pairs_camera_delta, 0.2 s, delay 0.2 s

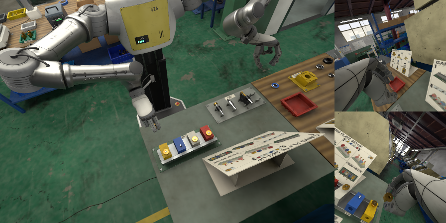R -54 61 721, 25 72 65, 32 57 -76, 21, tips 15 31 134, 26 69 135, 7 68 135, -11 47 60. L 433 -208 714, 33 72 60, -94 24 23, 33, tips 15 -26 134, 26 -75 135, 7 -75 135, -11 -43 71. Base. Camera 880, -9 -54 -84

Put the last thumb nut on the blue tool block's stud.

R: position x=+43 y=+31 z=+22 rotation rx=+4.2 ry=-8.4 rz=-4.5 grip=-14 thumb thumb_x=-2 thumb_y=+16 thumb_z=-4 index index_x=-1 index_y=-8 index_z=-3 middle middle_x=-1 middle_y=-7 middle_z=-3 ring ring_x=+0 ring_y=+0 ring_z=+0 | L: position x=+0 y=+0 z=+0 grip=+1 thumb thumb_x=+0 thumb_y=+0 thumb_z=+0 index index_x=+0 index_y=+0 index_z=+0 ring ring_x=+0 ring_y=+0 ring_z=+0 | base forward=+0 left=+0 turn_left=+0.0
